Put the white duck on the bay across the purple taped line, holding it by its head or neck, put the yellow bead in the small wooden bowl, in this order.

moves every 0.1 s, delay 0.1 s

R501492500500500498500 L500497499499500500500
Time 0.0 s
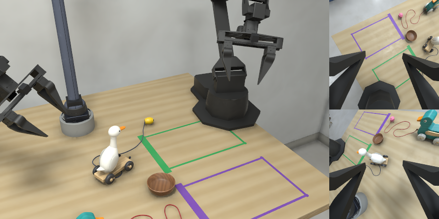C532 R443607406565575494465523409066 L548594436487586451401492512066

L497498498499502500500
L492498497499504500500
L482500494499510499500
L470501491499516498500
L461503487499521498500
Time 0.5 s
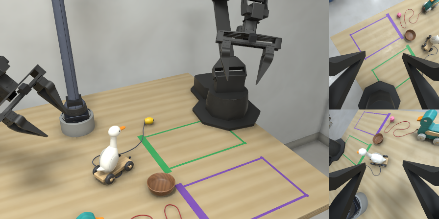C532 R443607406565575494464523409066 L546595436485586452402492517066

L456503485499524497500
L454502484498526497500
L453501485498527497500
L452501486498526498500
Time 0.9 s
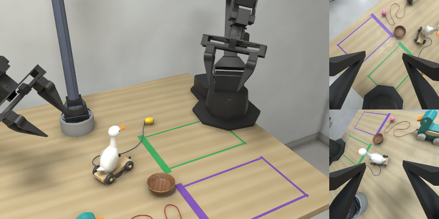C532 R443607406565575494464523409066 L533597432476587457409495541066

L451501487498526498500
L446502487498524499500
L438503487498521499500
L430504488498518499500
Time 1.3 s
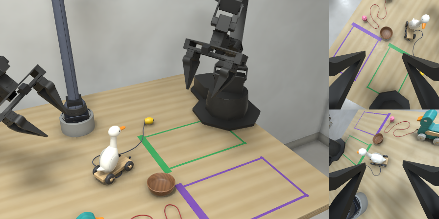C532 R443607406565575494464523409066 L518599429468588464423498564066

L424505491498515499500
L421507493498514499500
L421509494498514500500
L427513494498514500500
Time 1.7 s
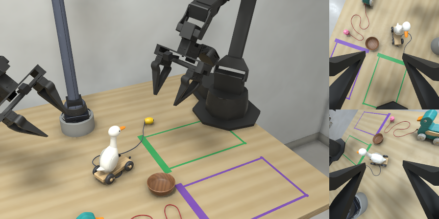C532 R443607406565575494464523409066 L496602426464588470435499576066

L438518493498512500500
L453519493499509500500
L468517493499506500500
L481510494498504501500
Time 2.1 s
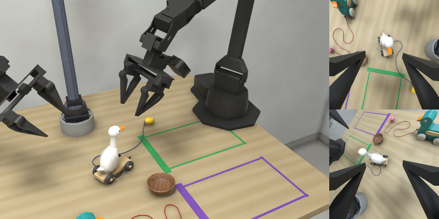C532 R443607406565575494464523409066 L479609425462589474444500583066

hold
hold
L495496498499501501500
hold
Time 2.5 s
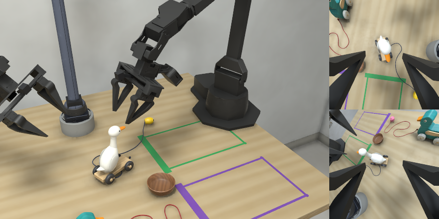C532 R443607406565575494464523409066 L476611424461589475446501584066

L496496498
L495498498
L494503497
L490511495
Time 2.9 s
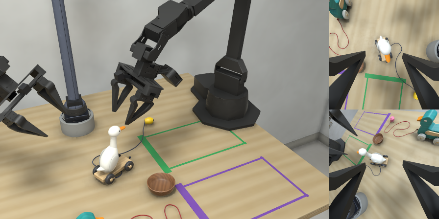C532 R443607406565575494464523409066 L476612424462589475446501584066

L486520493
L485525493
L486527493499501501460
L489522495500501501460
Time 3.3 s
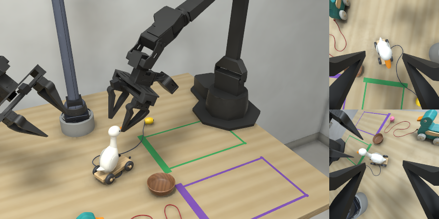C532 R443607406565576494464523409066 L473618422461588474446501584066

L492517496500500501460
L494510498500500501460
L496505499499500501460
L497502500499500501463
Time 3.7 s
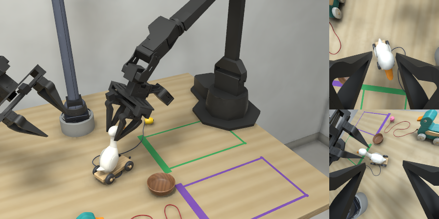C532 R443607406565576494464523409066 L471623420461588475447501585033

hold
L499500501500500500500
hold
L499499501
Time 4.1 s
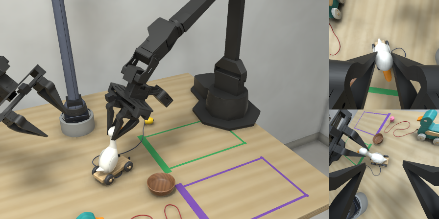C532 R443607406565576494464523409066 L470623420460588474447501585023

L500486501499501501500
L502470500498502503500
L512454498497503503500
L524439494496504504500
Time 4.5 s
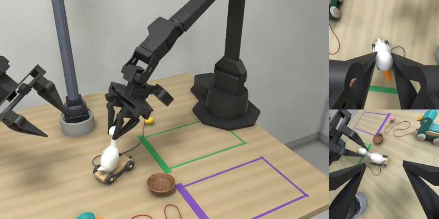C532 R443607406565576494464523409066 L471622421461589476448500586023

L540438489496505504500
L555447486497506504500
L565461484497506504500
L571473483497506503500
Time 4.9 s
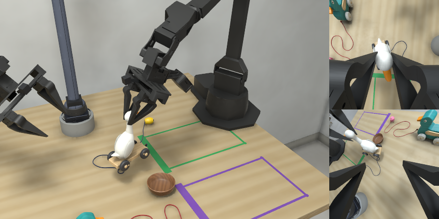C532 R443607406565576494464523409066 L486609418459589479455501590023

L574483485498505503500
L575488485499505502500
L574490486499505502500
L574491486498505502500
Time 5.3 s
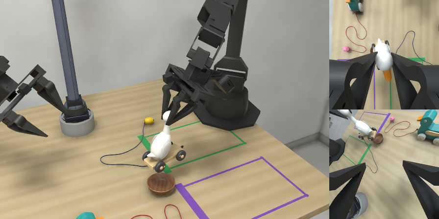C532 R443607406565576494464523409066 L508608413457589483463500593023

L573493487498505501500
L572496486499505501500
L570503485499505501500
L567511484500505501500
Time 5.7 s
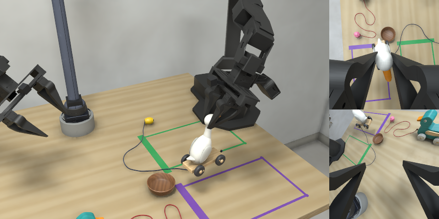C532 R443607406565576494464523409066 L531609410456588486470501595023

L558519486
L546526487
L531528490
L519529492
